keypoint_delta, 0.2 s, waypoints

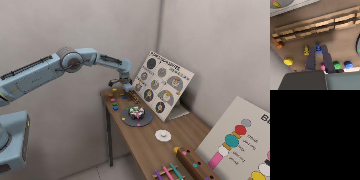R -43 561 907, 8 100 4, 42 0 -91, 16. Base. Camera 596, 2 51 86, 100 -3 0

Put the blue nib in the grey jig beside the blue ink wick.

R500502500500500499499500499
